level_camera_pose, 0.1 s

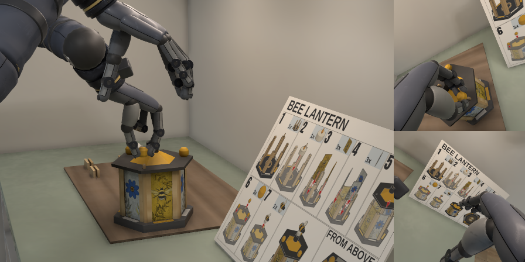R -80 156 955, 0 100 0, 97 0 26, 96, tips 15 -12 123, 21 106 124, 4 106 125, -13 107 122, -28 104 102. L -104 305 1190, 0 100 0, -79 0 -61, 11, tips 14 -33 124, 24 -58 125, 7 -60 125, -10 -43 57, -22 -41 52. Camera 470, 0 22 98, 100 1 0
R480539489500600500597500526096t500500500i500500500m500500500r500500500l500500500 L474576547500600500421500439011t500500500i500500500m500500500r500500500l500500500

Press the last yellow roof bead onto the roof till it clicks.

L474579547501600500421500439000t500490497i499503499m500505498r499499498l500500499
